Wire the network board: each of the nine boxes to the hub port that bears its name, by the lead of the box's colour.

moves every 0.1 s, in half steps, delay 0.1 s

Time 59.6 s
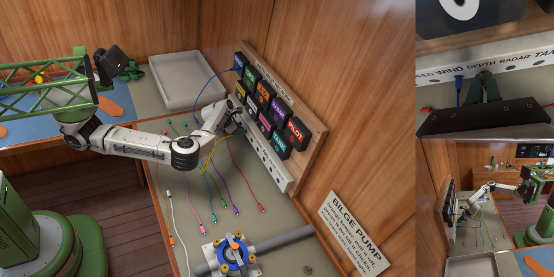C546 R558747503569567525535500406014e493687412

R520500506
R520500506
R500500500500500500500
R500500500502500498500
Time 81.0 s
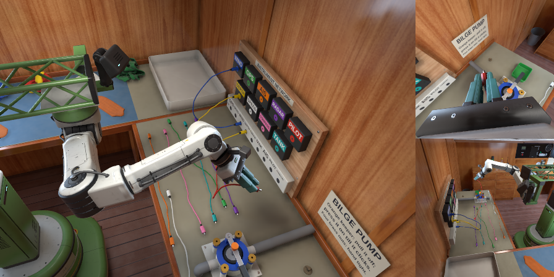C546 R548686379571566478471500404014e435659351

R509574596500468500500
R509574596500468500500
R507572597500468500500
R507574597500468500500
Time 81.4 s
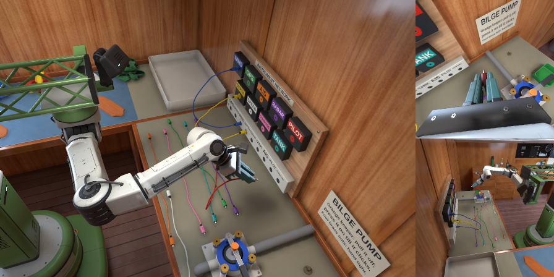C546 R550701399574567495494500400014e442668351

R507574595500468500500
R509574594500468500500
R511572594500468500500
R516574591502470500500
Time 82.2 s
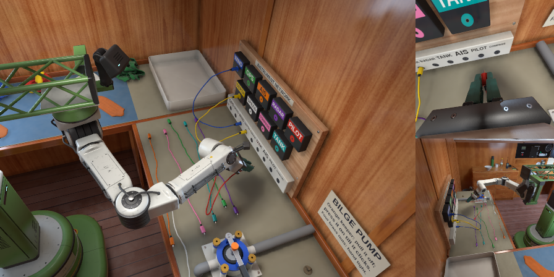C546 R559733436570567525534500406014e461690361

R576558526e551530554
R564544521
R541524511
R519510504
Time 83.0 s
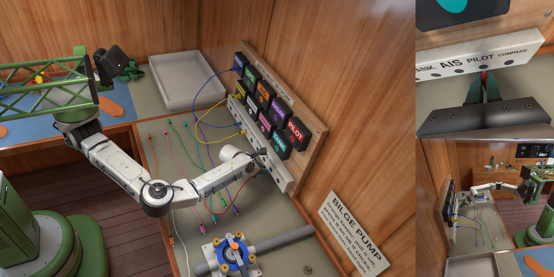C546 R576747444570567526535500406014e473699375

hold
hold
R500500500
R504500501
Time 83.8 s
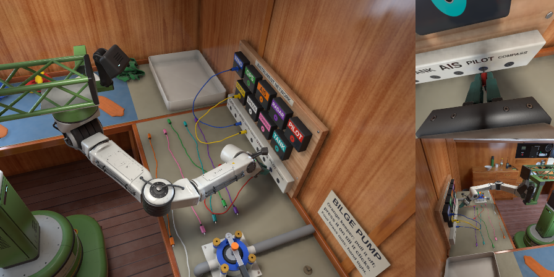C546 R578747444570567526535500406014e474699376

R511498502
R511500504
R513500503
R515500505
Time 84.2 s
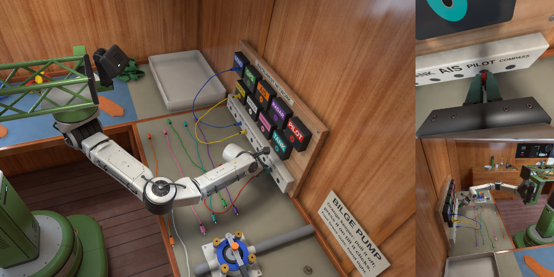C546 R580747445569567526535500406014e475699377

R520500506
R520500506
R500500500500500500500
R500500498500500498500
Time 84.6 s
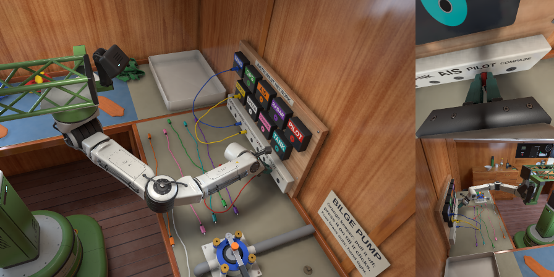C546 R581747445569568526535500406014e476699379

hold
hold
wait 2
R502498500502500498513
hold
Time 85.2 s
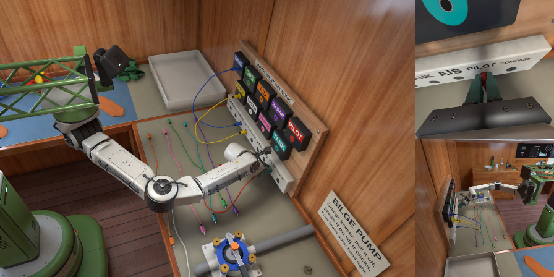C546 R581747445569568526535500406014e476699378

hold
hold
hold
hold
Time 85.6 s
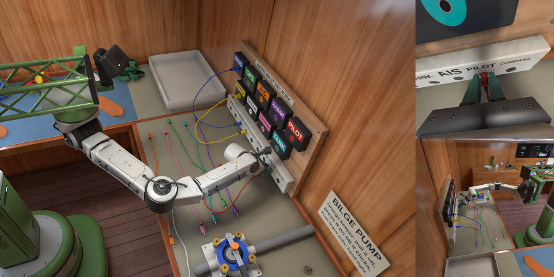C546 R581747445569567526535500406026e476699378

hold
R488490494
R473476490
R451454482
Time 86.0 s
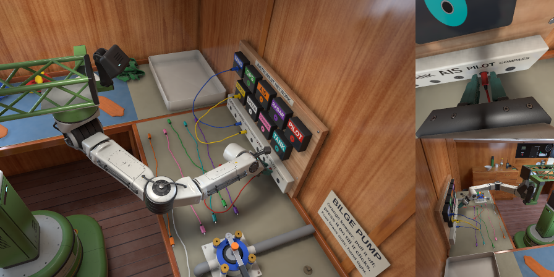C546 R579746444570567526535500406027e476699377

R431442476500498500500
R416438472500494500500
R408446471498490500510
R405464488500488500500
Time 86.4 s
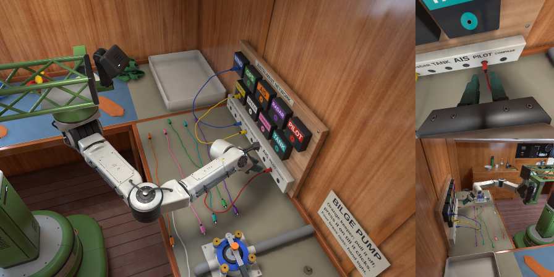C546 R565734440569566528537500407027e467692367

R408484510500486502500
R417508541500486502500
R427528566500486500500
R432542581500488500500
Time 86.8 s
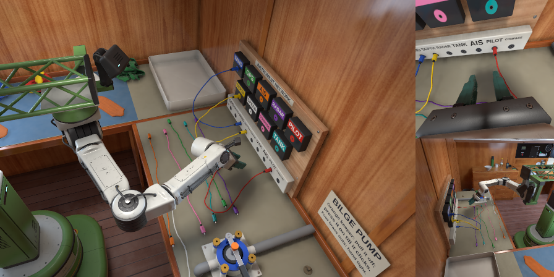C546 R546733444566567534546500411037e457690358

R434546582500488502500
R442560572500490502500e521536522
R453576558500492500500
R468578540500494500500
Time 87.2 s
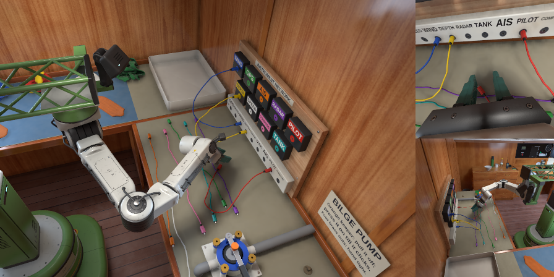C546 R534744459563567539553500415037e460697361

R482572520
R494550508
R498526500
R500508500
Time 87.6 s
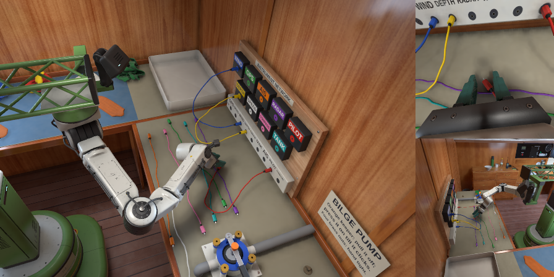C546 R531757464563567540554500416037e461708364

hold
R500500500
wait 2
R500500500500492500487
R500502500500484500500
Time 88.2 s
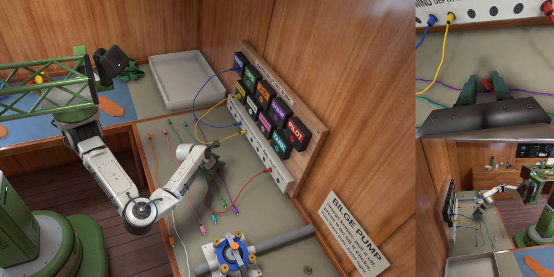C546 R531758464562567540554500416037e460709364

R500506498500474500500
R498510498500466500500e507440492
R498510498500462500500e511430495
R498508498500462500500e513440501
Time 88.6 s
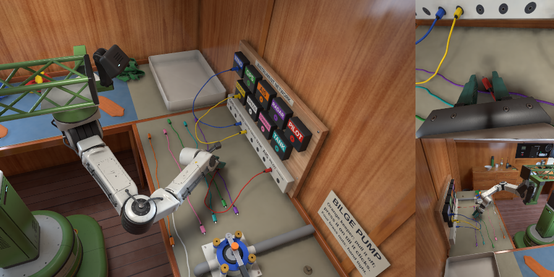C546 R530759463555567550568500427030e461701363

R501508496500466500500e504472499
R503506495500468500500e493520497
R502508498500474500500
R498512500502480500500
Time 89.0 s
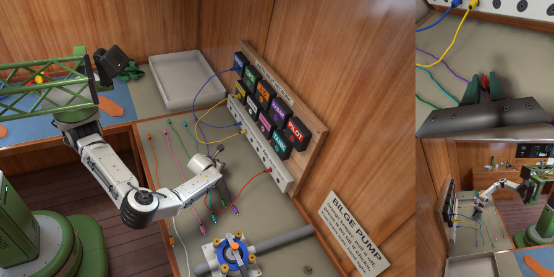C546 R531761463540568562584499446024e462695362

R496516501502488500500
R498520500
R503514497500498500500
R507506496
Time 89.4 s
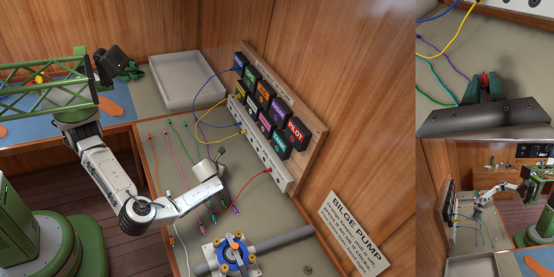C546 R530764463534567566589500454024e459704362

R509500496
R507500496
R505502497
R502506498
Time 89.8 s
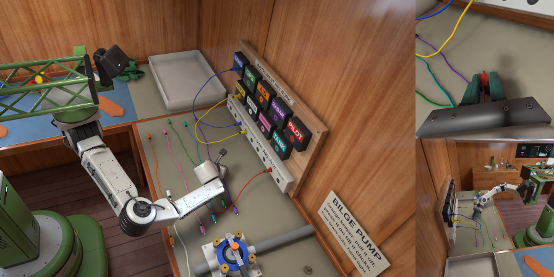C546 R532765462534567566589500455024e459706363

R500506500
hold
hold
R500500500500500500476
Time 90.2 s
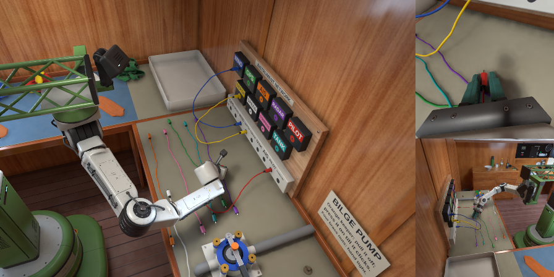C546 R532766462534567566589500455024e459707363

hold
hold
hold
hold
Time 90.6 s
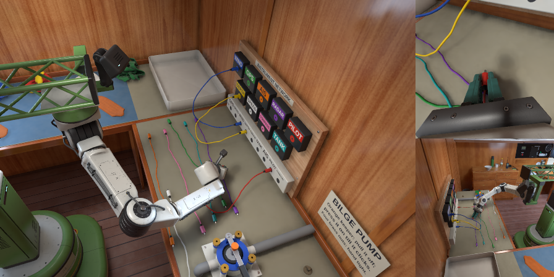C546 R532767462534567566589500455015e459707363

hold
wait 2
R500480500
R500456500500502500500
R500424500500506500500
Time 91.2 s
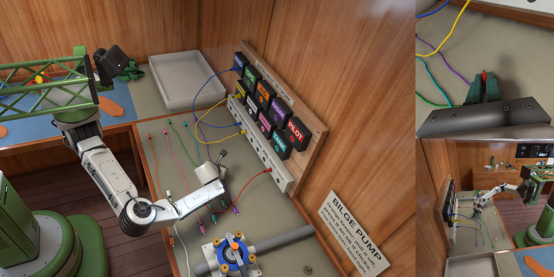C546 R532765462534567566589500454014e459707363

R502402498500512500500
R506392490500516500500
R514392480500520500500
R522396469500520500500
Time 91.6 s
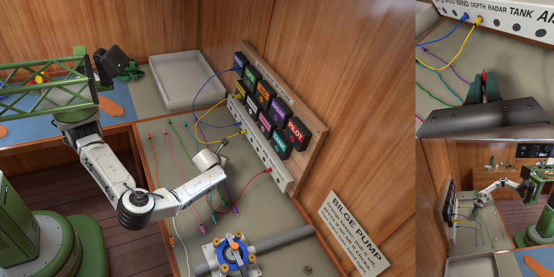C546 R533747461539567563585500448014e460689360

R528398459500518500500e477420491
R530402452500518500500
R532402452500518500500
R530404452500518500500
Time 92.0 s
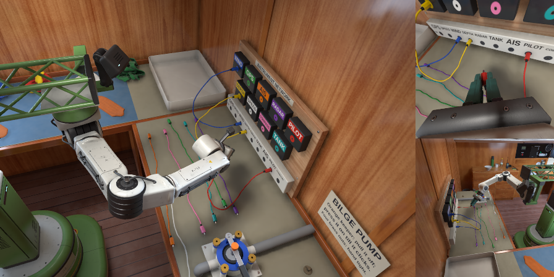C546 R538725453547567557577500436014e456671359

R530404452500518500500
R532404452500518498500
R532402450500518498500
R530402450500518500500
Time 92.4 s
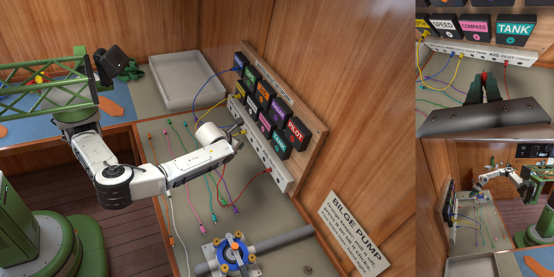C546 R545705443555567550568500427014e451660359

R530402452500518500500e487464507
R530402452500518500500e493476508
R532406452500518500500e502488508
R536418457500518500500e511490512
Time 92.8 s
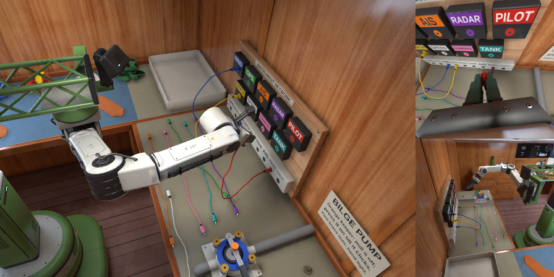C546 R551685432561567543558500418014e448652360

R540438467500520500500e522496516
R552476484500520498500e534496525
R566514502500520498500e548510530
R577544516500520498500e562524537
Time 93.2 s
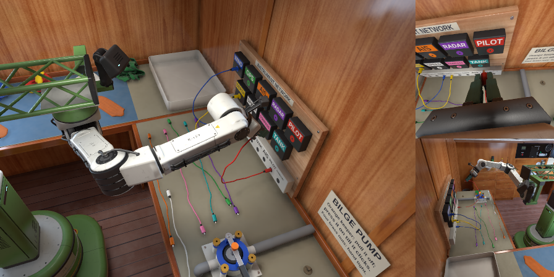C546 R560672425566567534546500411014e452651363

R579558523500518500500
R571556525
R558542522500504498500
R538526514500502498500
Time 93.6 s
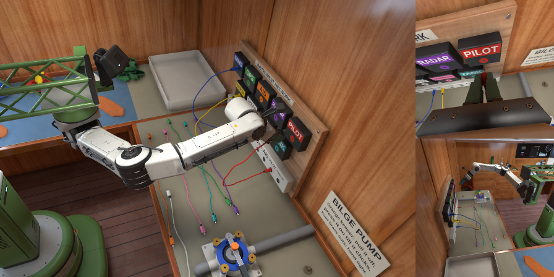C546 R576682429569567527536500407014e465656372

R518512508
hold
hold
R498500500
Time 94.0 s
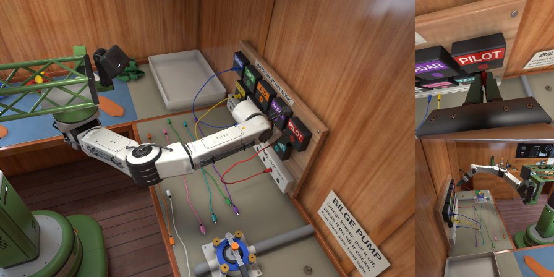C546 R581686431570567526535500406014e469658375

hold
hold
hold
R502500502
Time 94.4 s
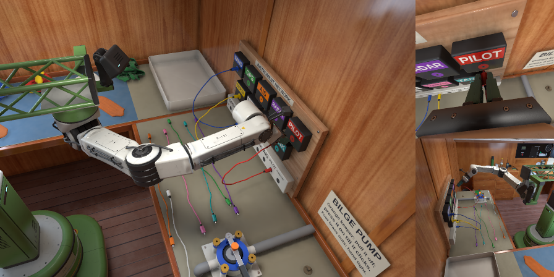C546 R581686431570567526535500406014e469658375

R507502503
R509502504
R509500504
R509498504
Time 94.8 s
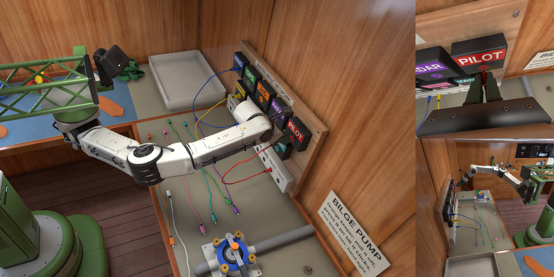C546 R582686432570567526535500406014e470659376

R511500504
R510500506
R512500506
R513500505
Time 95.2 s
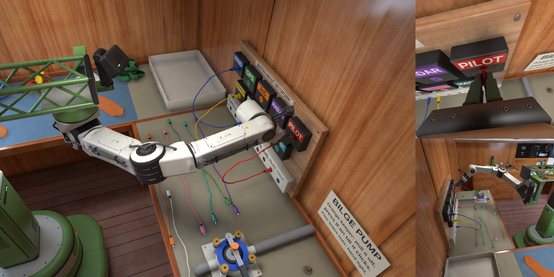C546 R584686432570567526535500406014e471659378

R516500507
R518500506
R520500508
R520500508
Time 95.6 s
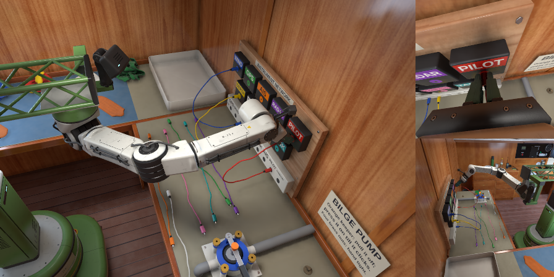C546 R585686433569568526535500406014e473660379

R500500500500500498500
R500500500501500496500
hold
hold
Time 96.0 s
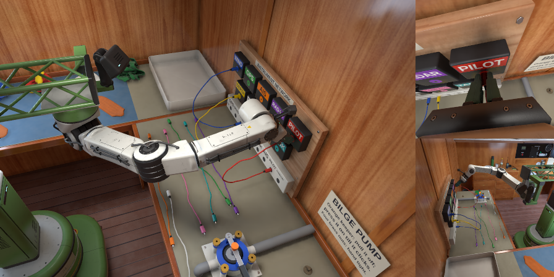C546 R585686433569568526535500406014e473660379

hold
hold
R502500502500500498513
hold
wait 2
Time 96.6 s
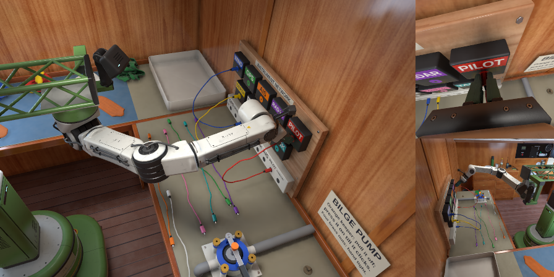C546 R585686433569567526535499406014e473660379

hold
hold
R495494497
R482482494
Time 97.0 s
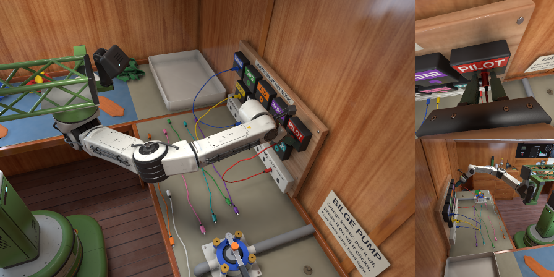C546 R586686433570567526535499406027e473660379

R462464486
R438446477
R420436471502500500500
R407440470e431476446
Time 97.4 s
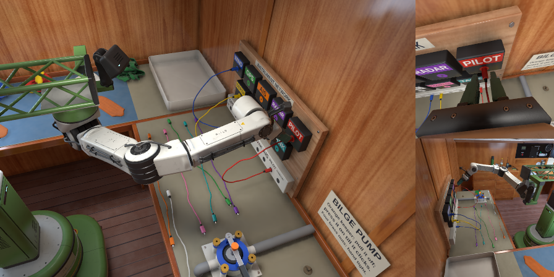C546 R578680430570567525535499406027e467655374

R403454477e432490445
R402474503500494500500
R407494535502490500500e457508464
R416514564502488500500e478520476
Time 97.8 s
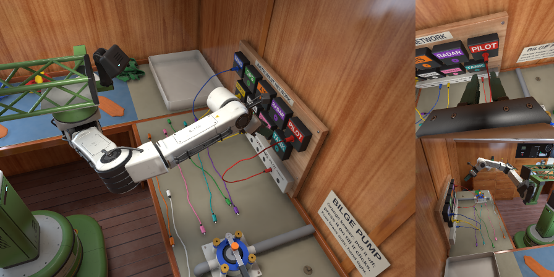C546 R559670426570566527536500407027e453651364

R424526582503486497500
R426530590503486497500
R426532590503486497500
R426532590503484497500
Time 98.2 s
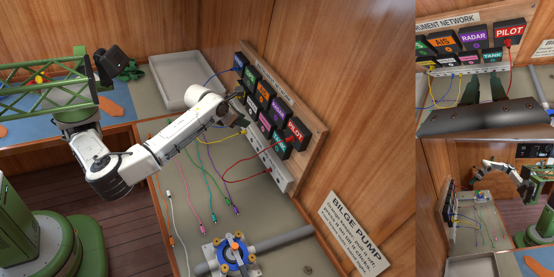C546 R542674442569564534544501410027e449653360

R425534588503484497500e512502508
R427536588502484498500e529522510
R429540587502484498515e536522514
R433546585503486497500
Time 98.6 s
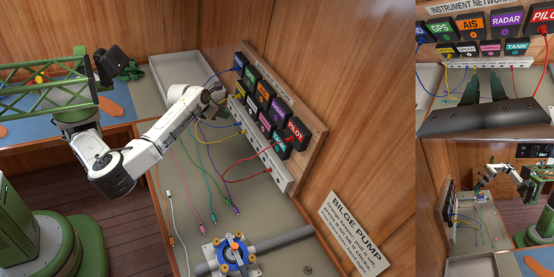C546 R526681460566562543554501416027e451654362

R432550581503486497500
R433558578503484497500
R435562578503484497500
R437566576503486497500
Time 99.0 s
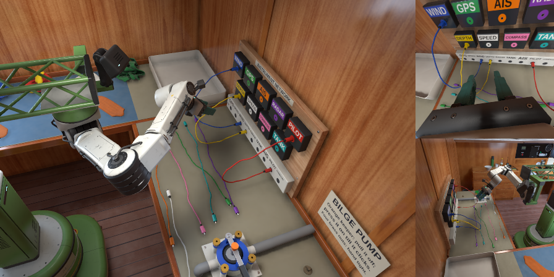C546 R512692478562559551563501422042e459655367

R438570571502486498500
R441574568502486498500
R443578568503486497500
R443578568503486497500e564562566
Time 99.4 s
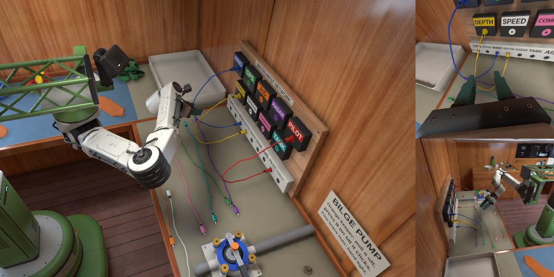C546 R500707493558557558570501429042e472663377

R443578566502486498500e559566573
R445578566502486498500e553574574
R445580566503486497500e547580582
R443578566503486495500
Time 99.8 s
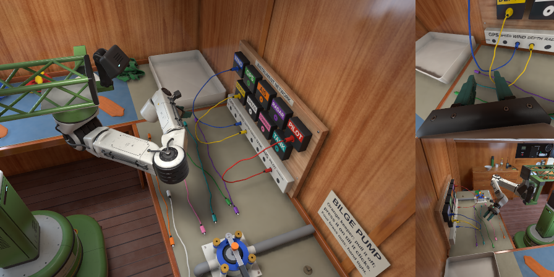C546 R488724507553554565577501437042e485677392

R443580566501486496500
R451580566502486498500
R468578567502488498500e513572567
R502570565502490498500e505550552
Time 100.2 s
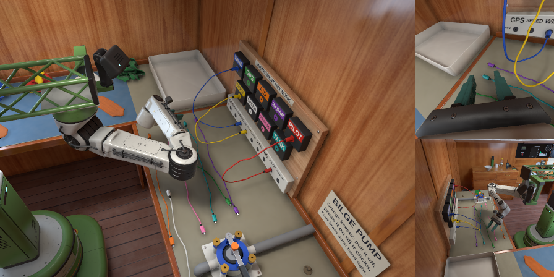C546 R477741522547552572583500445042e491696409

R538560561502492498500e502530534
R575544553e502508518
R594530543e505488511
R589520533e507478511
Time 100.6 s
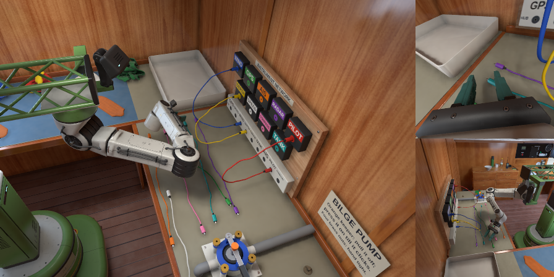C546 R483754535544550575586499450042e492703417

R571514525e505484511
R544508515e502494508
R522504505e501496504
hold
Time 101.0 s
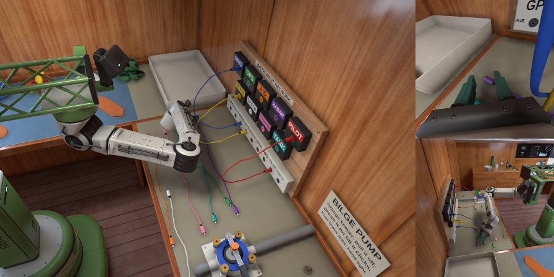C546 R497757540544550575587500450042e493701420

hold
R500498500
hold
hold
R503504503500498500500
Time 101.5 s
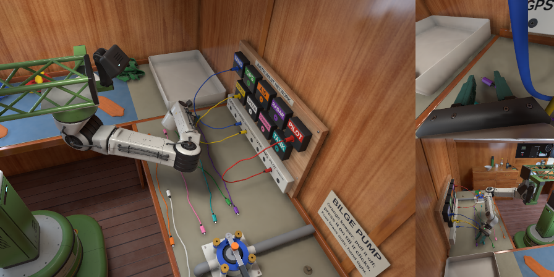C546 R499758540544550575586500450042e493700420

R506514507500496500500
R511526512500496500500
R513536513500496500500
R511536512e494538499
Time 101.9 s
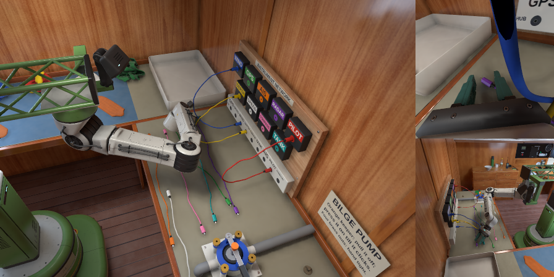C546 R500760542542550576588499452042e493702421

R506526507500498500500e491540496
R500512502
R500504500
hold
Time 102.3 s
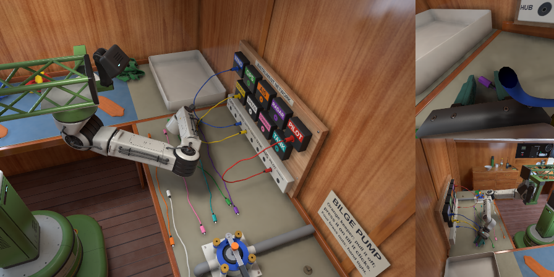C546 R501766544541550576588499453042e492708421

R500500500500500500460
R500500500500500500460
R500500500500500500460
hold
R500500500500500500461
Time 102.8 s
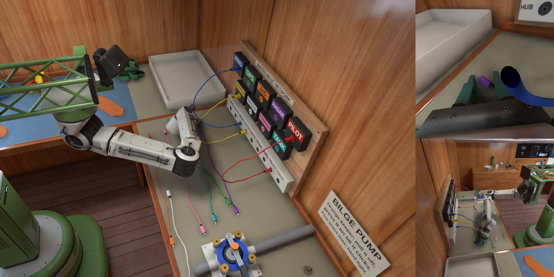C546 R501766544541550576588500453035e492708421

hold
hold
hold
hold
